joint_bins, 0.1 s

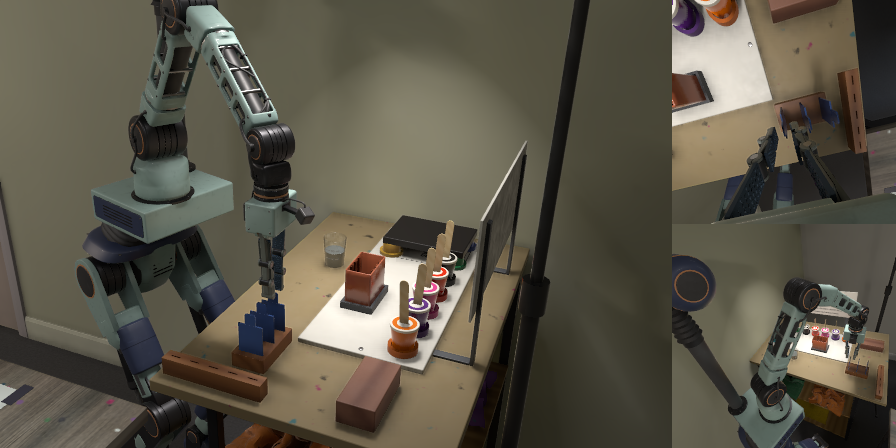R joints 12 28 -2 101 1 51 -31, 509 -111 131, 0 0 -100, 29 -96 0, 24. Torso joints 328. Base. Camera 1317 -922 775, -57 71 -41, 77 64 2

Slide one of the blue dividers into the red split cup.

128 129 128 129 128 126 128 44 128 128 128 128
